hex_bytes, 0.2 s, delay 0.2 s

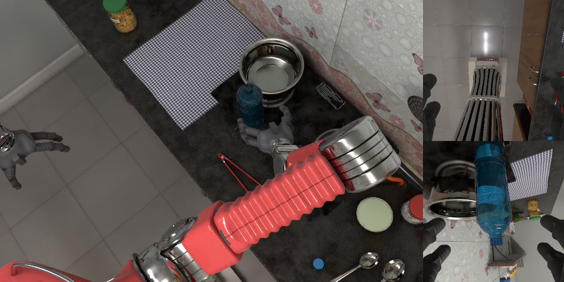R 3 1118 466, -27 58 77, -95 -6 -29, 110, tips 18 -63 146, 18 62 147, -18 62 147, -18 -62 147. L -564 946 312, 0 100 0, 78 0 62, 126, tips 18 74 147, 18 -74 147, -18 -74 147, -18 74 147. Camera 1454, -12 93 34, 99 13 0

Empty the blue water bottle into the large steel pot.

90D86E8A091068584D2228008008008008008008008008008008008007FA8007FE800800800000800800800800800800800800800800800800
